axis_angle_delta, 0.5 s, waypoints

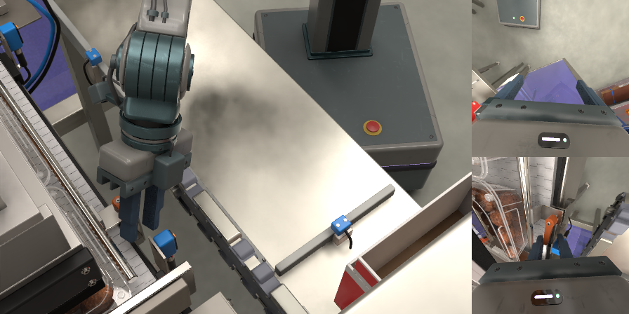R 744 -461 926, 47 -19 -86, -61 64 -47, 28. L 452 377 1186, 0 0 -100, 0 100 0, 110. Camera 1103 -363 1651, -52 3 -85, 7 100 -1

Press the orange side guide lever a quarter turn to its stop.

right position: -3.1 1.9 -0.3; rotation: -0.42 0.23 0.88 10.0; gripper: 2.7
left position: -0.2 0.3 0.0; rotation: -0.39 -0.91 -0.12 0.2
